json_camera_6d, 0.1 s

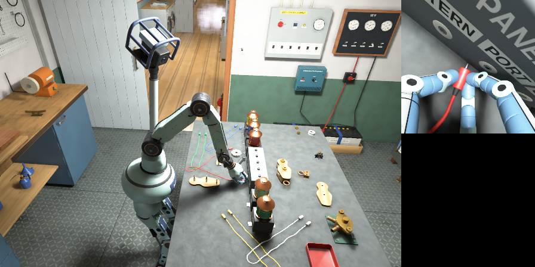R 268 294 1664, 56 68 48, 9 53 -85, 6, tips 0 -22 145, 6 1 147, -3 2 146. Base. Camera 1196, 1 -82 -57
{"arm": {"position": [0.268, 0.294, 1.664], "rotation": [0.822, -0.518, -0.236, 0.088, 0.526, -0.846], "gripper": 0.006, "thumb": [0.000, -0.022, 0.145], "index": [0.006, 0.001, 0.147], "middle": [-0.003, 0.002, 0.146]}, "base": [0.000, 0.000, 0.000]}

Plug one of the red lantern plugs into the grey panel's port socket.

{"arm": {"position": [0.264, 0.298, 1.663], "rotation": [0.828, -0.515, -0.223, 0.089, 0.513, -0.854], "gripper": 0.025, "thumb": [0.000, 0.001, 0.134], "index": [-0.026, -0.015, 0.119], "middle": [0.025, -0.014, 0.121]}, "base": [0.000, 0.000, 0.000]}
